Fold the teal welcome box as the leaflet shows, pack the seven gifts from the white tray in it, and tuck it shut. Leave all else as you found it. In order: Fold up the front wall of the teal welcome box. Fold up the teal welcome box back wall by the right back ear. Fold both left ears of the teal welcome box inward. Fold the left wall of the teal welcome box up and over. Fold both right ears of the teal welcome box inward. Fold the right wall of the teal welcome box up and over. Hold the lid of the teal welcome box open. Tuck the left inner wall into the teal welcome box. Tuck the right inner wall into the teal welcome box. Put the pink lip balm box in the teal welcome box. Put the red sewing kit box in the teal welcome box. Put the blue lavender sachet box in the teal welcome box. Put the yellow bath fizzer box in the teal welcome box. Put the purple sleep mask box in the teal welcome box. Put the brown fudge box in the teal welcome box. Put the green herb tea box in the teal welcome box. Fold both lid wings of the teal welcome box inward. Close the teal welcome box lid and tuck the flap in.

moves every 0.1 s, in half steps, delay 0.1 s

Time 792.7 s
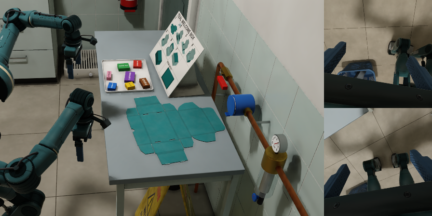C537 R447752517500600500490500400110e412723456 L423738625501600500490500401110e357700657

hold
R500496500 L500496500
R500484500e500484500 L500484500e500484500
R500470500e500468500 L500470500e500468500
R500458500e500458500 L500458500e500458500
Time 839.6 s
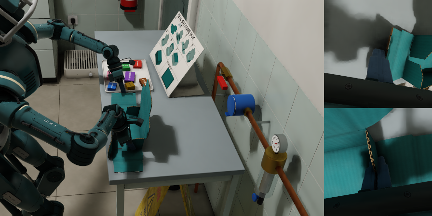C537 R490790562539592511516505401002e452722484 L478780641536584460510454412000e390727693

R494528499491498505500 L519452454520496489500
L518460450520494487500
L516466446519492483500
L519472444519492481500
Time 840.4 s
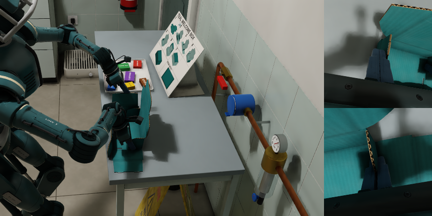C537 R490790562540592506515500401002e453722487 L484765619559580490510480402004e405728684

L514504478520496477500
L510508475519498485525e524514473
L508512477519500493500e529506472
L507516479516502498519
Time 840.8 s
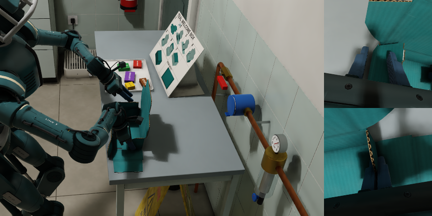C537 R490790562539592507515501401002e453722487 L486765614571571503511494401039e411732678

L505522483510502502500
L502526488504500503509
L501530494
L503532496
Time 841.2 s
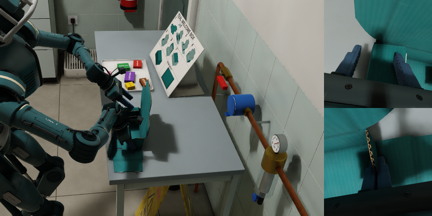C537 R490790562540592506515500401002e453721487 L487769611571570508511500401060e414734674

L502536498
L502538500500500502488
L502540500
L502538500502500502484
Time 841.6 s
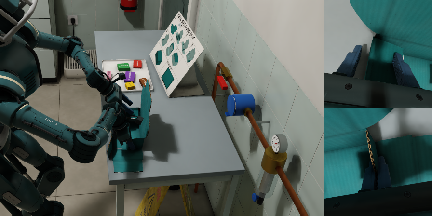C537 R490790562540592507515500401002e453721487 L487776610571570507510499401053e413737673

L502538502
L502536502500500502493
L502532502e498504500
L501526504500500500486
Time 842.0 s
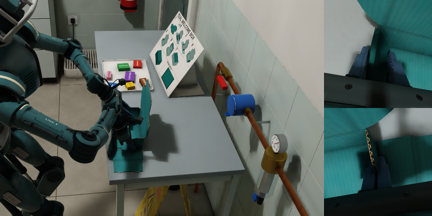C537 R490790562540592507515500401002e453721487 L487783610570571507511500401034e412740672

L503516509
L501508508500500502490
L501504506500500502490
L501502504500502500492
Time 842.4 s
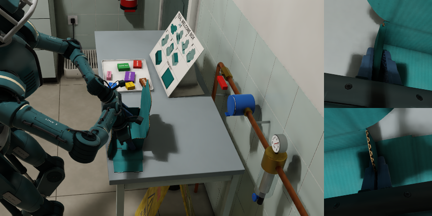C537 R490790562540592506515500401002e453722487 L486785612570571508511500401013e411740672

L502498500500502500494
L502496500500500500495
L504492499
L504492499
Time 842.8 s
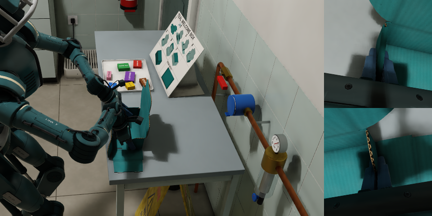C537 R490790562540592507515501401002e453722487 L486785613570571508511501401008e411740673

hold
L502496498
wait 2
L502504498496502499509
L502512498
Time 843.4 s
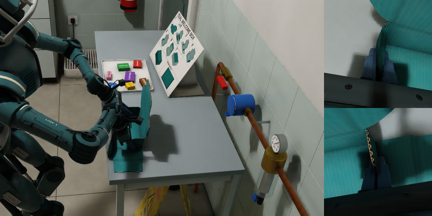C537 R490790562539592508515502401002e453722487 L486784613570571509511502401008e411740673

L502518498
L502524498498500502500
L502530498
L500536498
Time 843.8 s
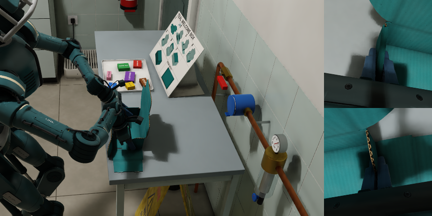C537 R490790562540592506515500401002e453722487 L487785613571570508511500401009e410740673

L500542498
L500548498
hold
L500542498500502500509
